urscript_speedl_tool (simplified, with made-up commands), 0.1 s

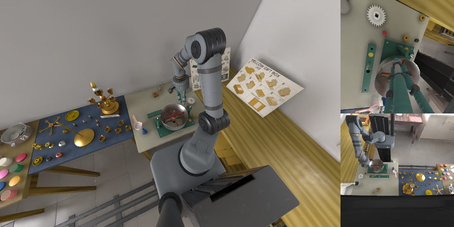R 93 648 509, 16 98 -10, 97 -18 -14, 19. Base. Head -22 58. Camera 823, 0 85 53, 100 0 0

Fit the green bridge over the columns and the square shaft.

speedl(in_tool([0.059, -0.102, 0.003, 0.15, 0.11, -1.15]), a=5)
rq_move(217)
set_base([0.000, 0.000, 0.00])
set_head([0.00, 0.00])
